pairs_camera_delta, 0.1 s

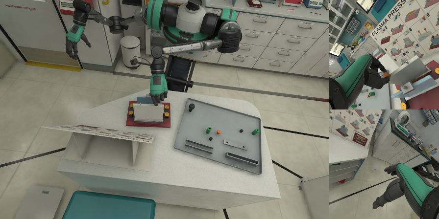R -456 -323 950, -8 54 84, -45 73 -51, 96, tips 15 -12 123, 21 106 124, 4 106 125, -13 107 122, -28 104 102. L -38 -38 816, 6 63 78, 0 -78 63, 5, tips 16 -33 124, 15 -60 125, 7 -45 63, -10 -43 56, -22 -42 51. Base. Camera 868, 8 -55 -83

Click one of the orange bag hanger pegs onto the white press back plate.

R: position x=+0 y=+0 z=+0 thumb thumb_x=+0 thumb_y=+0 thumb_z=+0 | L: position x=+0 y=+0 z=-1 rotation rx=-0.1 ry=+0.0 rz=+0.0 grip=-5 thumb thumb_x=-1 thumb_y=+0 thumb_z=+0 index index_x=-1 index_y=+0 index_z=+0 middle middle_x=+0 middle_y=+0 middle_z=+0 ring ring_x=+0 ring_y=+0 ring_z=+0 little little_x=+0 little_y=+0 little_z=+0 | base forward=+0 left=+0 turn_left=+0.0
